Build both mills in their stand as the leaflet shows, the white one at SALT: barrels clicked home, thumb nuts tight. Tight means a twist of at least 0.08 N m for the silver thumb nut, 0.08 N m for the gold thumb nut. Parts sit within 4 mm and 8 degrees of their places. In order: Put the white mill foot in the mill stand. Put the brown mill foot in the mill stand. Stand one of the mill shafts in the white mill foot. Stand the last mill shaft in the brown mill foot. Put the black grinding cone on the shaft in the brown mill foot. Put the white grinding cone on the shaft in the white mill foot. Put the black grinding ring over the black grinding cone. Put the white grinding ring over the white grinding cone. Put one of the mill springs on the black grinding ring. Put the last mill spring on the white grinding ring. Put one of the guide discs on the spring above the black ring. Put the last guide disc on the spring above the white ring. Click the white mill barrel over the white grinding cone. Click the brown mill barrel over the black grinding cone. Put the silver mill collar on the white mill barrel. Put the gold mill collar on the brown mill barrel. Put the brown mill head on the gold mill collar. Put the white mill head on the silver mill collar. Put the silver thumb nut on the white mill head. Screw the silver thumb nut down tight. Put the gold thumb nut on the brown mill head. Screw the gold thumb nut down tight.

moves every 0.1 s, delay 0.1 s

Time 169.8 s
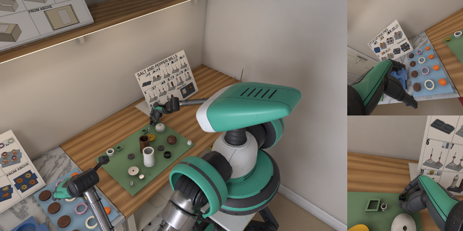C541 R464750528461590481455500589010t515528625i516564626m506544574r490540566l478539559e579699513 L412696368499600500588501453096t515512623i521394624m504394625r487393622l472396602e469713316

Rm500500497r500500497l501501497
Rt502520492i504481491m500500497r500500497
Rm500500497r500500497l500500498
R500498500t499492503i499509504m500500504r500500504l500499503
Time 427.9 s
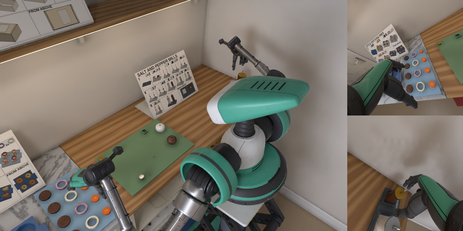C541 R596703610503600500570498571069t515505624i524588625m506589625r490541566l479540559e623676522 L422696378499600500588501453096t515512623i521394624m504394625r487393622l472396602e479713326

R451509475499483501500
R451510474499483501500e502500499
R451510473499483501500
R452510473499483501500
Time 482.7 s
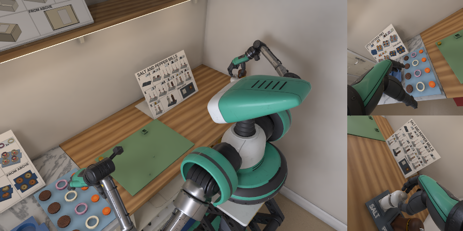C541 R593709593499600501400499506034t515522625i524571625m506572625r490540566l479539560e639675513 L422696378499600500588501453096t515512623i521394624m504394625r487393622l472396602e479712326

R499500498499488500500
R501499499
hold
hold
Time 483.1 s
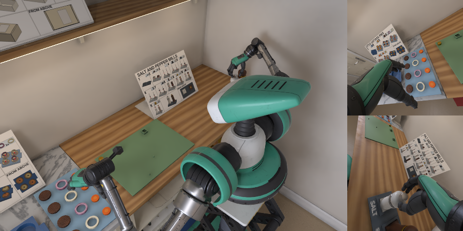C541 R593709592499600500401499488034t515522625i524571625m506572625r490540566l479539560e629677519 L422696378499600500588501453096t515512623i521394624m504394625r487393622l472396602e479712326

hold
hold
hold
Rt500506500i500495500m500495500
hold
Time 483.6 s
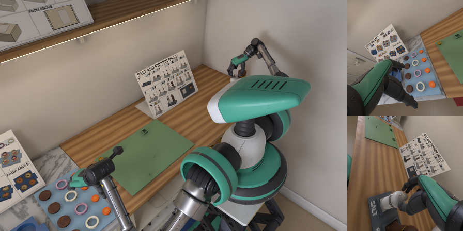C541 R593709593500600500401500488034t515522625i524571625m506572625r490540566l479539560e629677519 L422696378499600500588501453096t515512623i521394624m504394625r487393622l472396602e479712326

Rt500506500i500495500m500495500
Rt500505500i500495500m500495500
Rt500505499i500498500m500498500
Rt501513496i499494498m500494497r500500498l500500498
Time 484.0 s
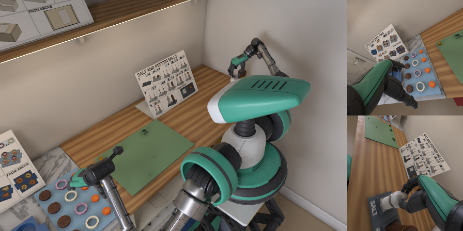C541 R593709593500600500401500488021t515529625i524565625m506566625r490540566l479539560e629677519 L422696378499600500588501453096t515512623i521394624m504394625r487393622l472396602e479712326

Rt502521493i499491497m500490496r500500497
Rt501517494i499492497m500491496r500500497l501500497
R500500500500511500500i499493498m499491497r500500497
R500499500500530499500t501514495r500500497l501501498
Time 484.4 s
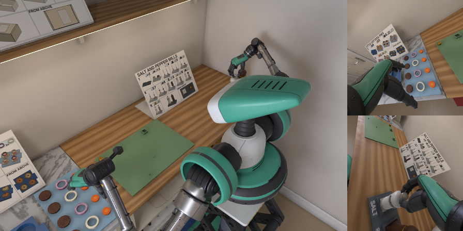C541 R593709593500600500401500488016t516532624i524562625m507565625r490540563l479539557e629677519 L422696378499600500588501453096t515512623i521394624m504394625r487393622l472396602e479712326

R500499499500544499500r500500497l500500498
R500499499501549500500r500500497l500500498
R499499500501550501500e533480470
R499499500501551501500i499495499r500501497l500501498
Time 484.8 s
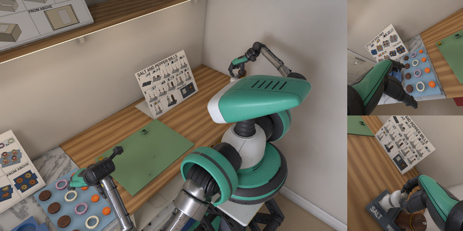C541 R593709593501600500405501533016t516532624i524562625m506565625r490540560l479540555e645672509 L422696378499600500588501453096t515512623i521394624m504394625r487393622l472396602e479712326

R498499500501551501500
R499499500501550500500t500514496l500501498
R499499501501550500500r500501499
R499499501500550500500t500513496r500501499l500501499
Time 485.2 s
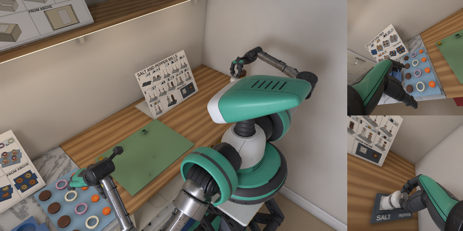C541 R592709592500600500459500591016t516532624i524562625m506565625r490541557l479541552e652666502 L422696378499600500588501453096t515512623i521394624m504394625r487393622l472396602e479712326

R499499502500550500500t500512496m500492497l500501499
R500499502500550499500t501511497i499496499m500493498r499501499
R500500501500551499500i499497499
R500500500500551499500t501510497r500501499
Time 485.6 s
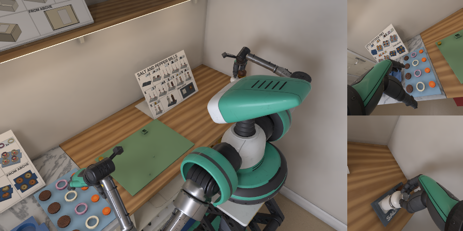C541 R592709593499600500521500598016t515532624i524562625m506565625r490542557l478542551e645671509 L422696378499600500588501453096t515512623i521394624m504394625r487393622l472396602e479712326

R500500499500540499500m500494498
R500500499499520499500t500509498
Ri500497499
hold
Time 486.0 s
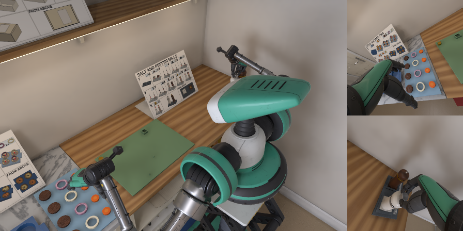C541 R592709593499600501574500567017t515531624i523562625m506565625r490543556l478542551e633680517 L422696379499600500588501453096t515512623i521394624m504394625r487393622l472396602e479712326

hold
Rt500508497i499498499
Rt500504499i500499500m500497499
Rt500500501i500499500m500499500
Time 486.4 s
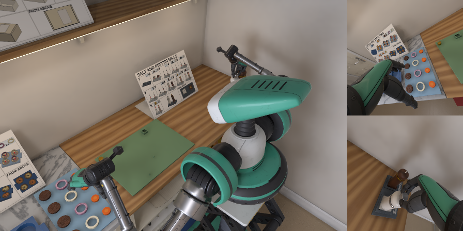C541 R592709593500600500574500567017t515531624i524562625m506565625r490543556l478542551e633681517 L422696378499600500588501453096t515512623i521394624m504394625r487393622l472396602e479712326

Rt500499500i500501500m500501500
Rt500499500i500502500m500502500
Rt500499499i500503500m500503500
Rt500498500i500503500m500503500
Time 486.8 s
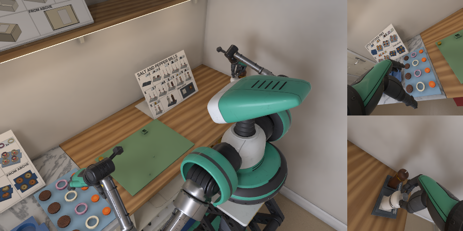C541 R593709593500600500574500567020t515529625i524563625m506566625r490543556l478542551e633681517 L422696378499600500588501453096t515512623i521394624m504394625r487393622l472396602e479712326

Rt500494500i500506500m500505500r500500503l500499503
Rt500494500i500506500r500499504
Rr500498507l501498506
Rl500499503
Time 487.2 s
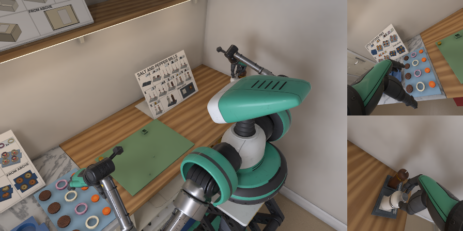C541 R592709593500600500574500567031t515524624i524569625m506571625r490542558l478541553e633681517 L422696378499600500588501453096t515512623i521394624m504394625r487393622l472396602e479712326

R500500500500490500500m501500500r500500504l500500503
R500500500500470500500r500500502l500500502
R501499500500456500500r500500502
R501498498500451501500e536470472
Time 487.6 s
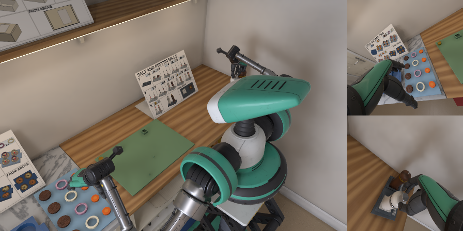C541 R592709594500600500561500580034t515523624i524571625m506572625r490541564l478540557e638678515 L422696379499600500588501453096t515512623i521394624m504394625r487393622l472396602e479712326

R500499498500450501500r500499502l501500501
R500499499500449501500
R500499499500449501500
R501499500500450501500l500499501
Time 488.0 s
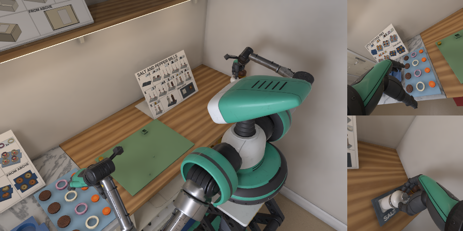C541 R592709593501600499493501600034t515522624i524571625m507572625r490540566l479540559e650667504 L422696378499600500588501453096t515512623i521394624m504394625r487393622l472396602e479712326

R502499500500450502500
R501499500500450502500
R500499501500450502500
R500500500500450501500
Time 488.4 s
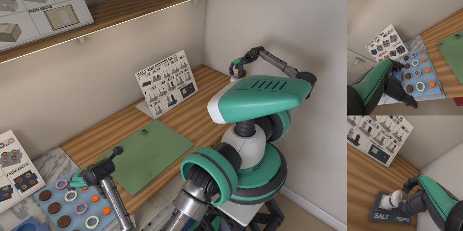C541 R593709592501600499429501570034t515522624i524571625m507572625r490540566l479539560e650668504 L422696378499600500588501453096t515512623i521394624m504394625r487393622l472396602e479712326

R500500500500450501500
R500500500500450500500
R499500499499460500500
R498500499499480500500
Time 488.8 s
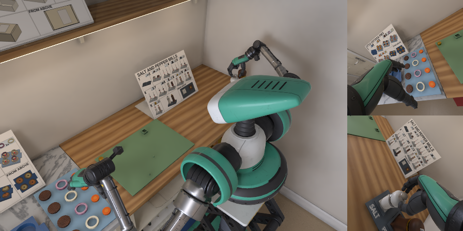C541 R593709593500600501400500506034t515522624i524571625m507572625r490540566l479539560e636677516 L422696378499600500588501453096t515512623i521394624m504394625r487393622l472396602e479712326

R500500499
hold
hold
hold
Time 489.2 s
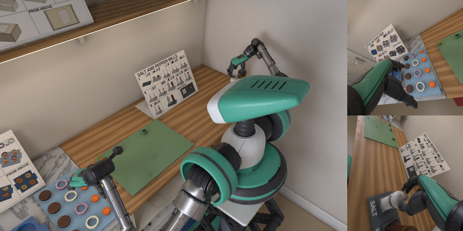C541 R593709592499600500401499488034t515522624i524571625m507572625r490540566l479539560e629678519 L422696378499600500588501453096t515512623i521394624m504394625r487393622l472396602e479712326

hold
hold
R500500500500499500500
hold
